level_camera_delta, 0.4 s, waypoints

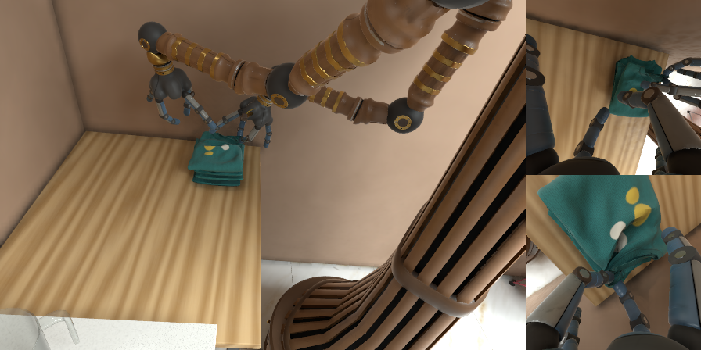R 0 722 1092, -39 92 4, -25 -15 96, 4, tips 0 -11 176, 116 0 177, 0 12 176, -116 0 177. L -208 609 1020, 20 96 20, 53 -27 80, 28, tips 0 24 179, 146 0 157, 0 -23 179, -146 0 157. Camera 827, 7 63 77, 99 -12 0

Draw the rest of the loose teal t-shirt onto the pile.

R498498504507505501518t500489502i524500485m500510503r481500489 L500500500500500500501t500500500i501500499m500500500r500500500
